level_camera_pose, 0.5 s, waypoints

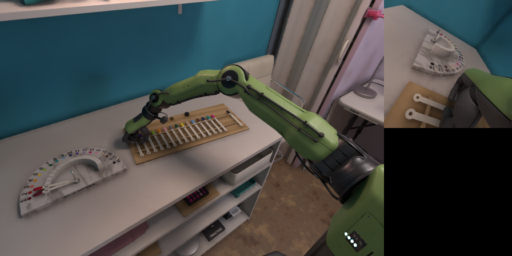R -196 637 655, -2 100 -1, -97 -2 -25, 6, tips 18 32 107, 18 63 107, 6 43 74, -10 40 66. Base. Camera 659, 3 64 77, 100 -4 0
R451659414498600499403498475006t500500500i500500500m500500500r500500500 B500500500

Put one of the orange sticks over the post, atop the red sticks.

R451663414498600500402498478005
